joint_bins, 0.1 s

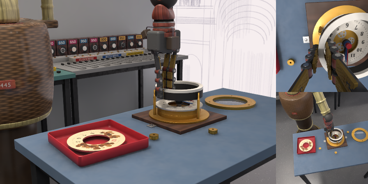R joints -44 34 36 78 0 31 29, 471 424 97, 0 0 -100, -26 97 0, 15. Torso joints 404. Camera 1341 -67 334, -88 41 -23, 43 91 -1

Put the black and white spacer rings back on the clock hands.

128 128 128 128 128 128 128 15 128
